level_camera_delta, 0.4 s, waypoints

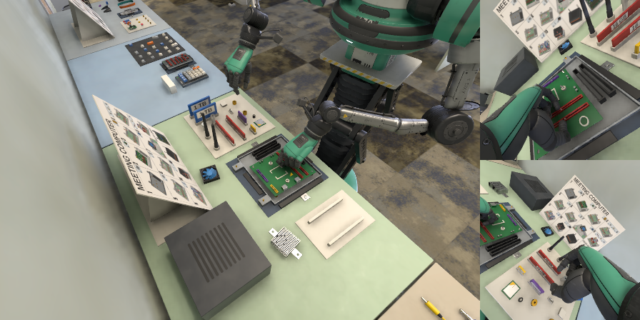R -22 539 745, 1 100 0, -65 0 -76, 15, tips 15 26 124, 16 68 125, 6 44 75, -10 41 66, -21 39 60. L 141 691 516, 1 100 -1, 87 0 49, 13, tips 19 -27 108, 19 -66 109, 6 -45 63, -10 -43 56, -22 -42 51. Base. Camera 703, -4 79 61, 100 5 0

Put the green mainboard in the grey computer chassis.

R500500500500500500501t500500500i500500500m500500500r500500500l500500499 L499506501500501500487t499475484i504526482m500500500r500501500l500500500 B500500500
